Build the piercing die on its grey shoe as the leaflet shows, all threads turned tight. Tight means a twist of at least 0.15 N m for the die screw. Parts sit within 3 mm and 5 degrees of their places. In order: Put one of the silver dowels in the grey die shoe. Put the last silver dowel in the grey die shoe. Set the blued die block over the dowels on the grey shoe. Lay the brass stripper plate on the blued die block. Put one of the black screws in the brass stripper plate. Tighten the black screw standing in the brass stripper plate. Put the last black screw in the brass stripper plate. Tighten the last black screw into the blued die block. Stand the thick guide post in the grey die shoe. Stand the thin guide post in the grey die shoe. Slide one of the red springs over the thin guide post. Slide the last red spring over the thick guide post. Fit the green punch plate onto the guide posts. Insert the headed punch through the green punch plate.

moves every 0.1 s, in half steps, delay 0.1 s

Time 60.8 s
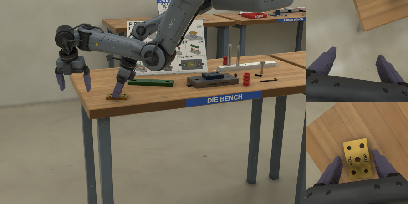C519 R459641676462593504510500600072e551541687 L426618624506597524598499481094e504574582

hold
R500500500
R498500501500500500460
R498500501500500500460
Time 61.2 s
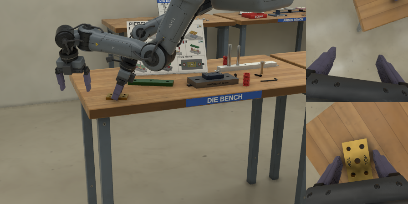C519 R458642676462592504510500600072e550542685 L426618624506597524598499481094e504574582

R500498500500500500460
hold
R500500500500500500460
R500500500500500500490
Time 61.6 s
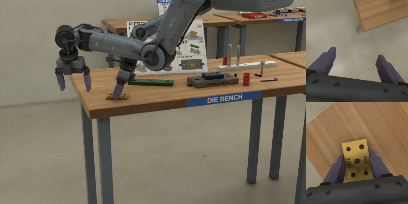C519 R458642676462592504509500600056e550542685 L426618624506597524598499481094e504574582

R500500500500500500490
R500500500500500500490
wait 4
R503480503
R513460506
R536448519500496500500
R562446532500492500500
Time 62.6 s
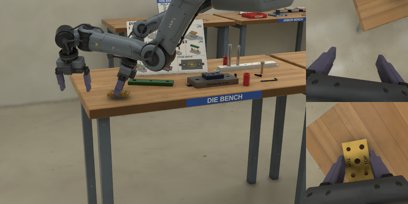C519 R461637677462593504509500600056e552541689 L426618624506597524598499481094e504575582

R581452540500492500500
R591460543500490500500
R593468542498488501500
R595472544500490500500
